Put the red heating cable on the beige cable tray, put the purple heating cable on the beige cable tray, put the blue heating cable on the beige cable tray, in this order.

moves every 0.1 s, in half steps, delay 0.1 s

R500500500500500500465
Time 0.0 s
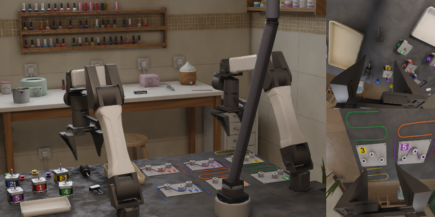C512 R568631728499600498411499455075 L438631661501600500411501454075

R482510494498502501500
R455526486497504503500
R415532479499508506500
R370530474505510512500
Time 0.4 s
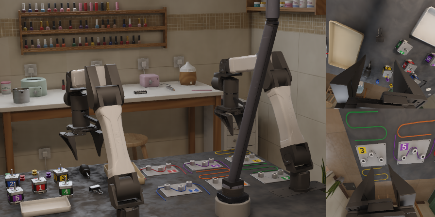C512 R565631727499600498411498455040 L438631661501600500411501454075

R341534470509512511500
R332538469513516510500
R331534471515518509500
R328530470516522510500
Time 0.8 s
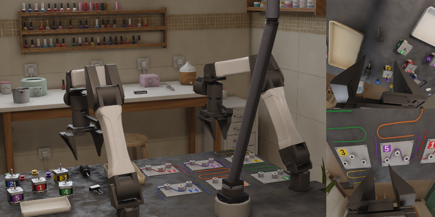C512 R545635720496600501410497456040 L438631661501600500411501454075

R336530464512522505500
R349534455509522498500
R369540455505520491500
R395542460504518486500
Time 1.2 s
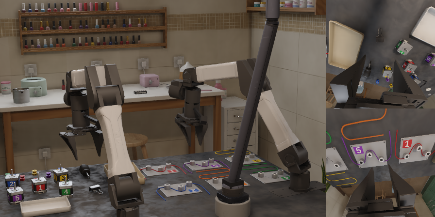C512 R522638714492599507409496459040 L438631661501600500411501454075

R429540470504516486500
R460532486505512493500
R485524497506510498500
R497518505
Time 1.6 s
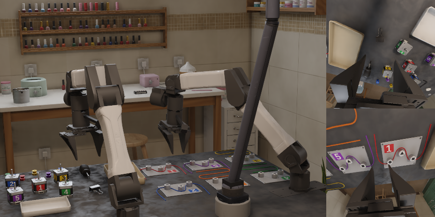C512 R512642710495600508407498463040 L438631661501600500411501454075

R499518508
R499512508503504500500
hold
hold
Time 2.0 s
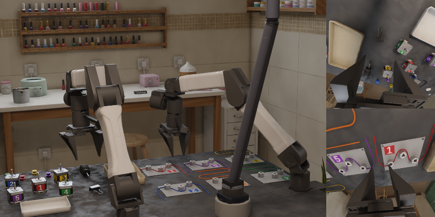C512 R512645710496600508407499464040 L438631661501600500411501454075

R498504507501502502475
R504520502492500496500
R512538498481498492500
R514556499475496492500
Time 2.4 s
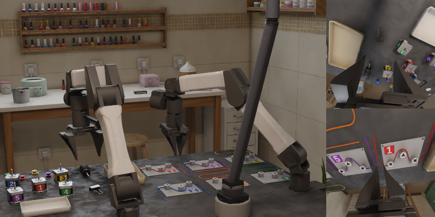C512 R512645710496600508407499464015 L438631661501600500411501454075

R516574500472496492500
R516584497477496491500
R513582494482496494500
R508574491489498496500
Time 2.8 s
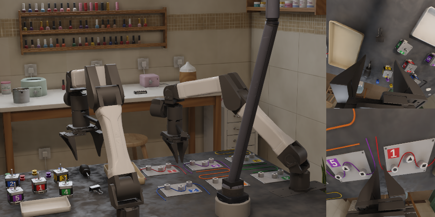C512 R514653711500600499407499464015 L438631661501600500411501454075

R505570493
R500562497496500498500
R496550501
R500500500500500500500 L500500500
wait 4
R500502500500500500497
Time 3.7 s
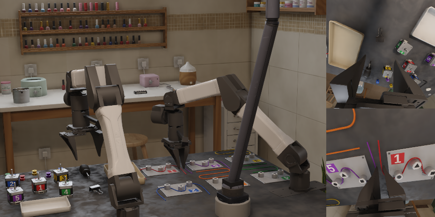C512 R515657710501600497407500463015 L438631661501600500411501454075

hold
hold
R501502502500500500497
hold
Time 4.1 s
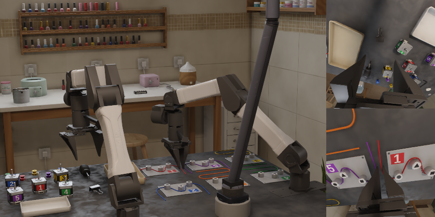C512 R515657710501600497407499463008 L438631661501600500411501454075

R501502502500500500497
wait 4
R500464500503500503500
R498430501505500506500
R494396499506506513500
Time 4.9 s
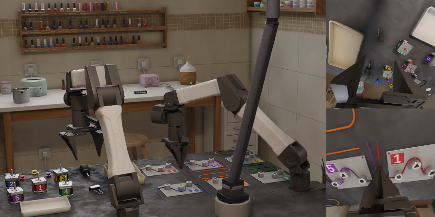C512 R515657709501600496407500463002 L438631661501600500411501454075

R487366500508512525500
R477346501512520537500
R468338495515526547500
R460334492516528554500
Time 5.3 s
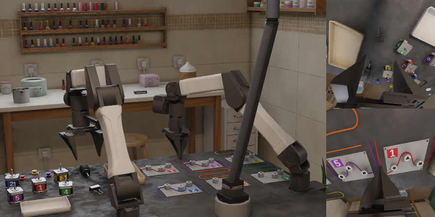C512 R513642710491600501406492467002 L438631661501600500411501454075

R455340486514530555500
R446338490514528558500
R438332497514528561500
R438324497512528562500
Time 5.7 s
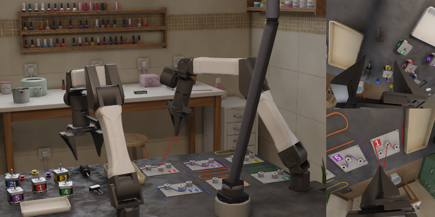C512 R509621709469595511407472477002 L438631661501600500411501454075

R437310492509528565500
R437292490507528569500
R442282483506528573500
R450280477503526573500
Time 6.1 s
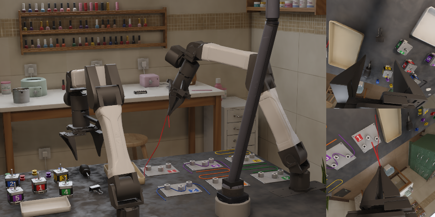C512 R501600709449584520414451486002 L438631661501600500411501454075

R456290469499526571500
R454320463489526566500
R446356459480524561500
R433394454470522555500
